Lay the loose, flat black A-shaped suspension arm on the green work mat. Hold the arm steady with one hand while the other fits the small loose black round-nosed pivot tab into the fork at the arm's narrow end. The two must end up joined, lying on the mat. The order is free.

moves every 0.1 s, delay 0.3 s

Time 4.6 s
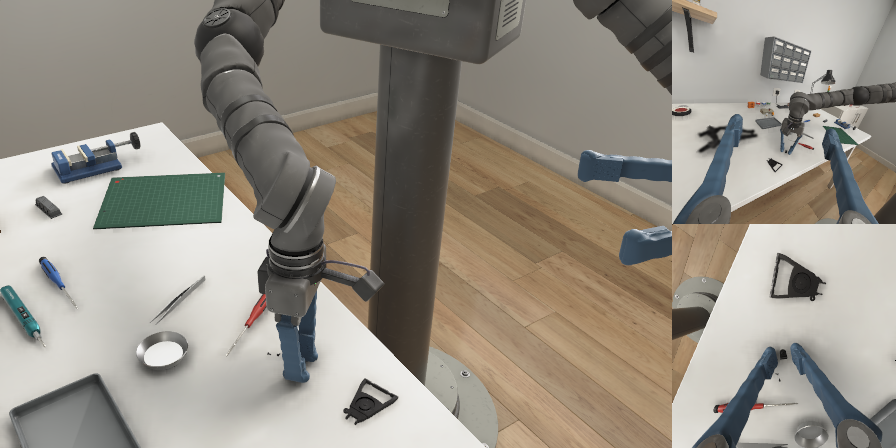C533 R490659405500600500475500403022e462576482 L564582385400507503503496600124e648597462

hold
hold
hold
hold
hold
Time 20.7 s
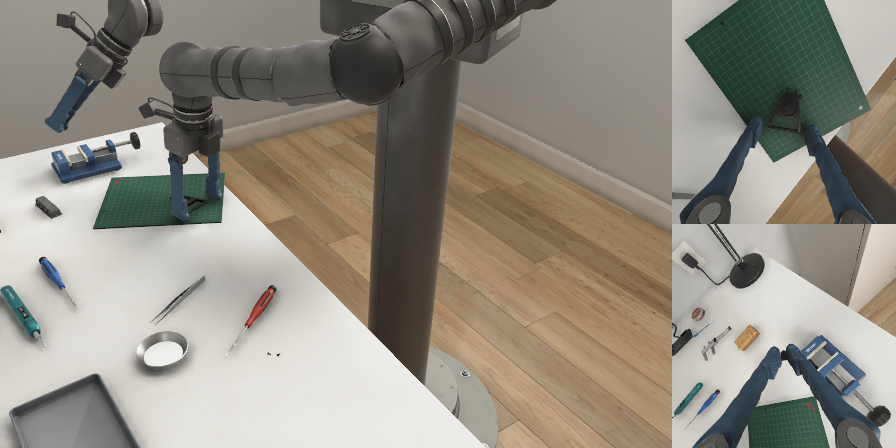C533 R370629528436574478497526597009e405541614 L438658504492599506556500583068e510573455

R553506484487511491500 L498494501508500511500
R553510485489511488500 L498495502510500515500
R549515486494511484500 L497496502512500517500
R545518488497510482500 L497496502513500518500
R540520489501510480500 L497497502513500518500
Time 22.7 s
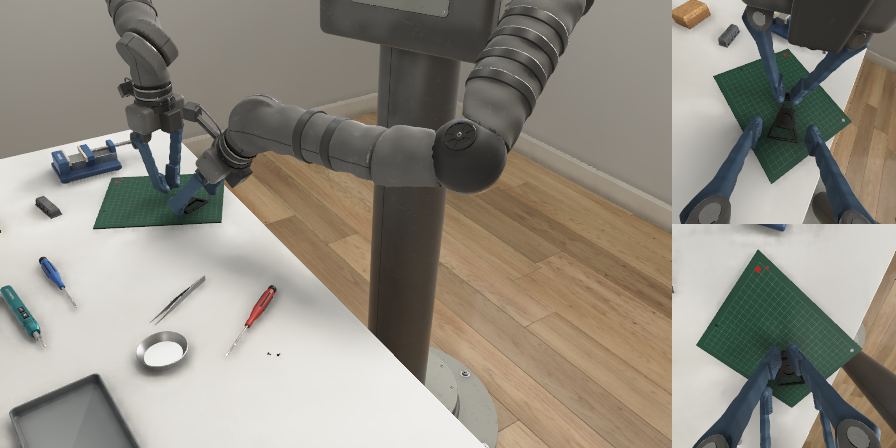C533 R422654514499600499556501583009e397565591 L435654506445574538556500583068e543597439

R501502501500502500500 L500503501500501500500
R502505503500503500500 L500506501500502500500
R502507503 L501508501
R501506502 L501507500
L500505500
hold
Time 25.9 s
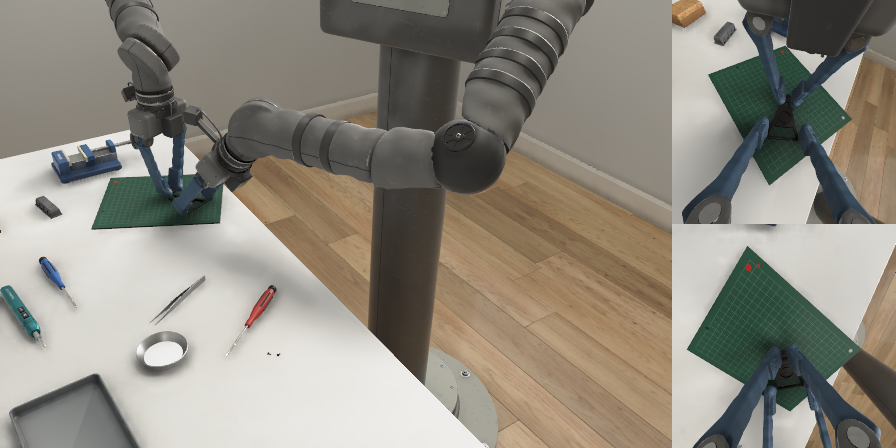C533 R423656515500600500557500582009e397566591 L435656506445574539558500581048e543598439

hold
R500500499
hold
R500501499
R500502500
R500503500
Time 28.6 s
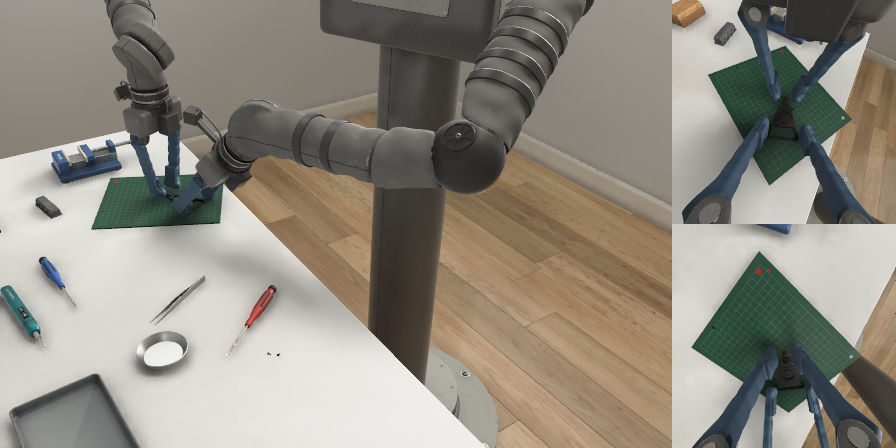C533 R420655516500600500553500585020e397565592 L435656506445574539558500581048e543598439

R499501499500500500480
R498502497
R498502495
hold
R500501498
R500503500
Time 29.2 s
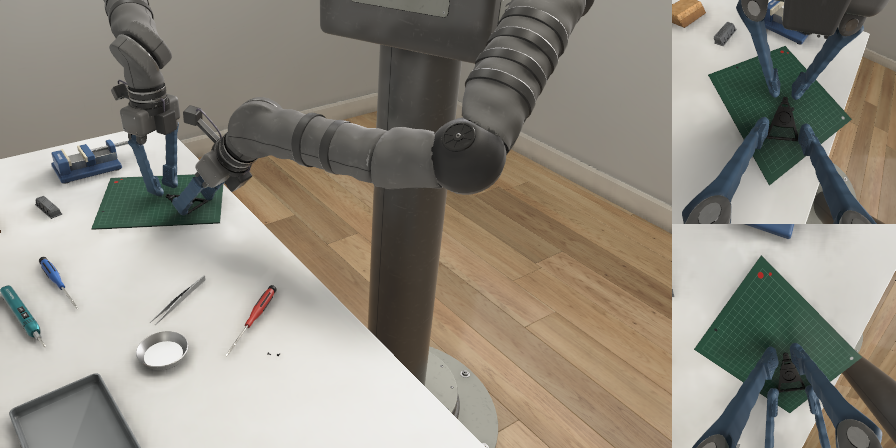C533 R420655515500600500553500585019e397565592 L435656506445574539558500581048e543598439

R500505500
R500507500
R500507500
R500508500
R500507500
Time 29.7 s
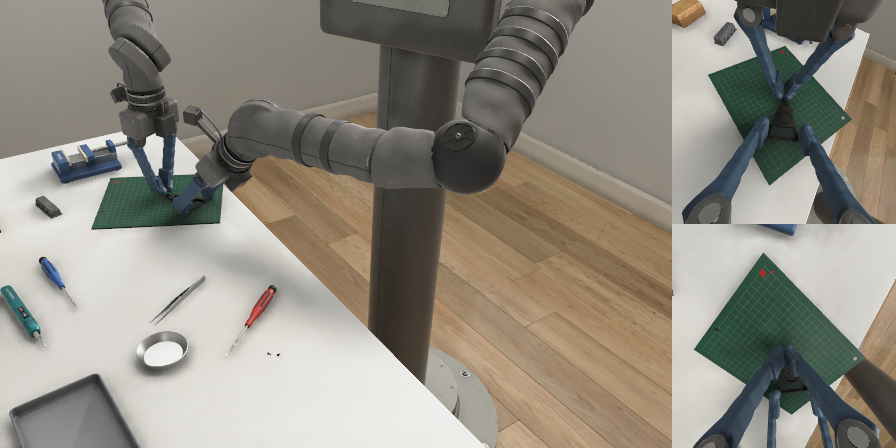C533 R419657515500600500553500585000e397566591 L435656506445574539558500581048e543598439

R500500500 L500500500500500500500
hold
hold
hold
hold
hold
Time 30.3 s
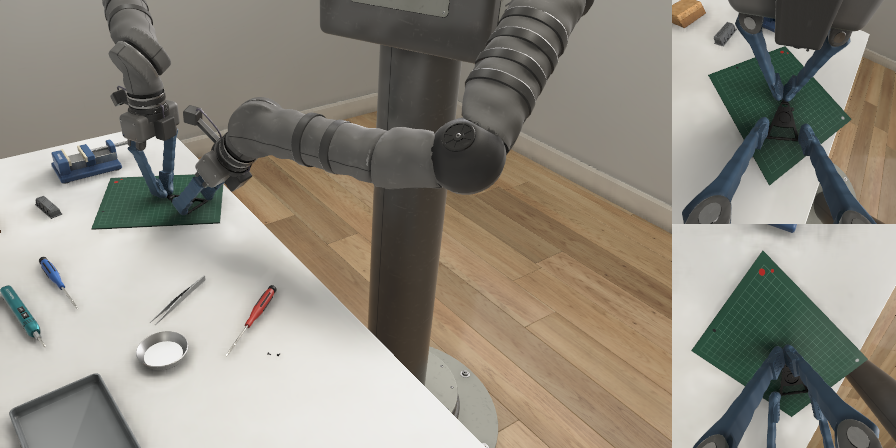C533 R419658515500600500553500585000e397566591 L435656506445574539558500581047e543598439

R500496500
R499492500
R497488501
R495487503
R496490503
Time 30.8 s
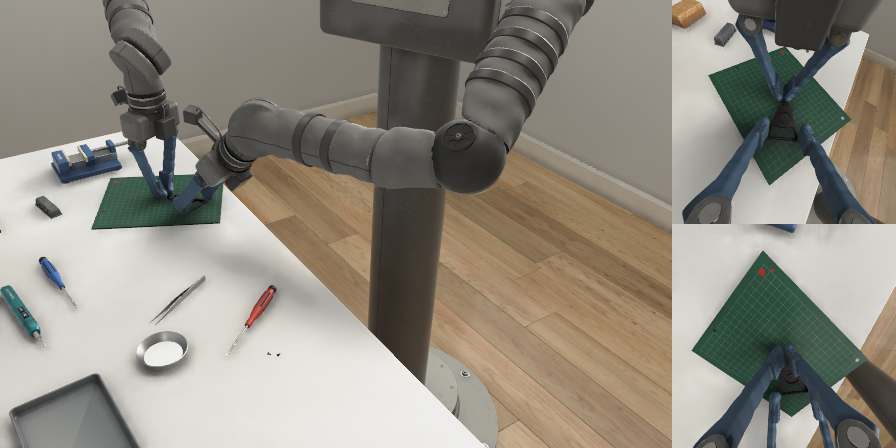C533 R420657515500600500553500585000e397566591 L435656506445574539558500581047e543598439

hold
hold
hold
L500498500
R500498500500500500540 L500495500500500500521
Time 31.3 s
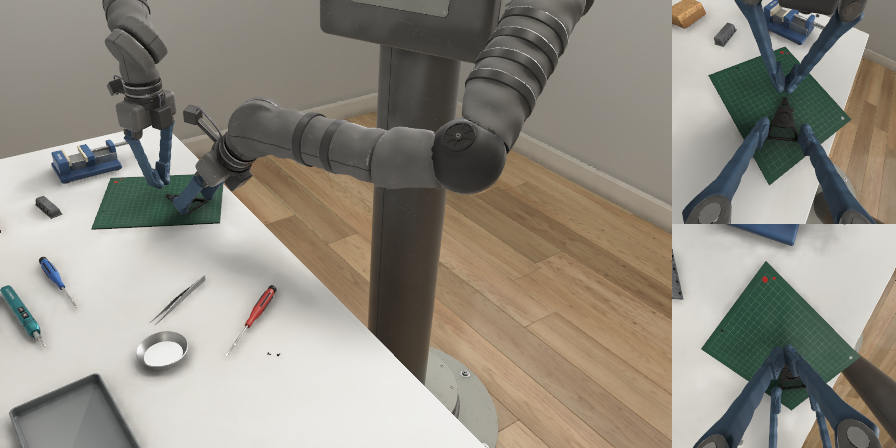C533 R418653515500600500553500585000e397563593 L435656506445574539558500581046e543598439

R499488500500500500540 L500491500
R499476501499500501540 L500488500
R498463503496500505540 L502482498
R496457506494500509530 L504477497
R496459507493500510500 L507474495
R496465506494500509500 L508475495
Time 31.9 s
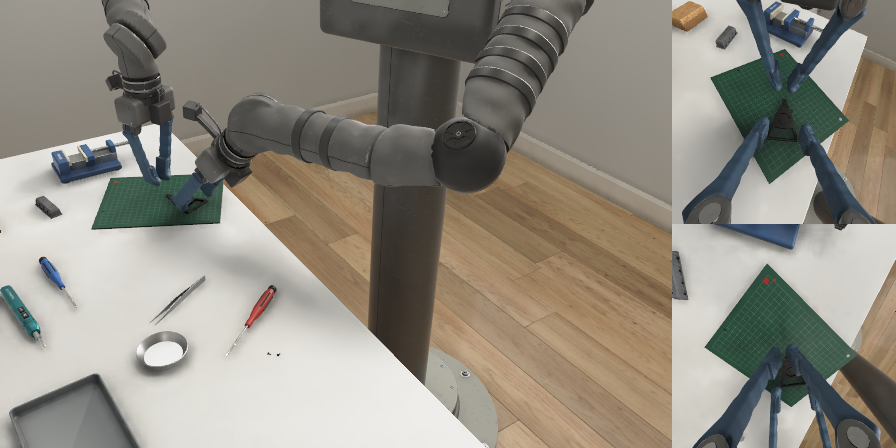C533 R418650516500600499553501585020e397562593 L435653506445574539558500581055e543597439

R497475505495500507500 L507479494
R498482504497500505500 L506484496
R498489502498500503500 L504491497
hold
hold
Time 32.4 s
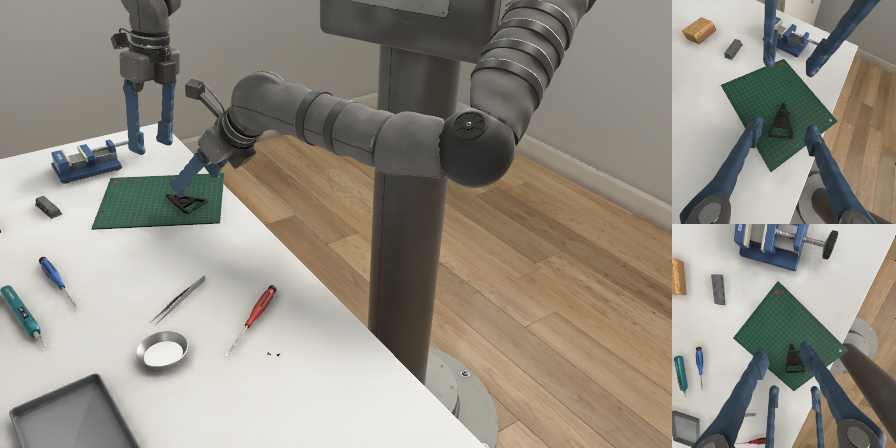C533 R417633518487599490552515584050e398553602 L438643504445574539558500582068e544592434

R500500500
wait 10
L500499500
hold
hold
hold
hold
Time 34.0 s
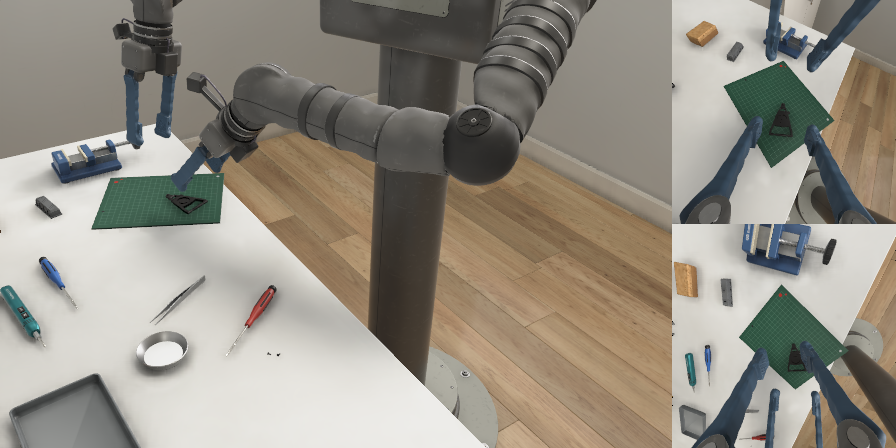C533 R416630518484598489551518584050e399551603 L439641503445574539558500581068e545591433

hold
hold
hold
hold
hold
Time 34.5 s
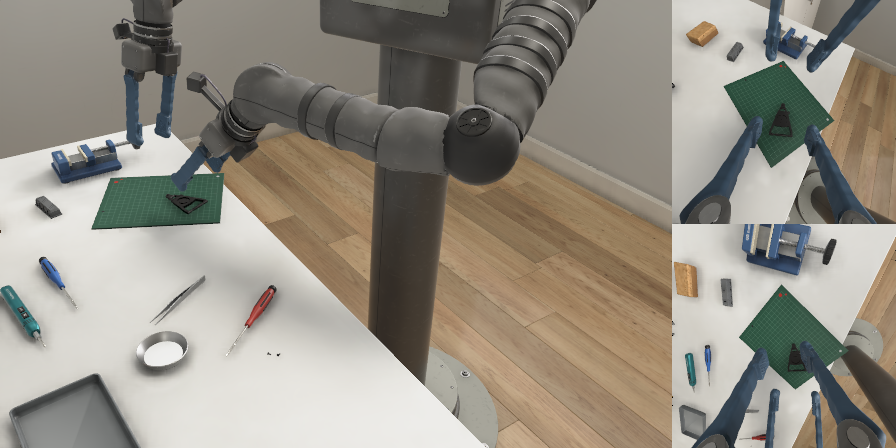C533 R416630518484598489551518584050e399551603 L439641503445574539558500581068e545591433

done
